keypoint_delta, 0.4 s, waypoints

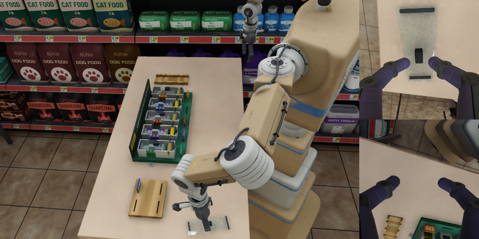R 265 873 1227, 0 100 0, 15 0 -99, 54, tips 0 -36 146, 0 35 146. L 31 1001 477, 16 99 2, -13 1 99, 25, tips 0 21 146, 0 -21 147. Base. Camera 1051, -4 72 69, 100 6 0

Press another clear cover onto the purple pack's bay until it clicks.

R499500500499501505500501496t500500500i500501500 L506525500499501506500501497t500500500i500500500 B500500500
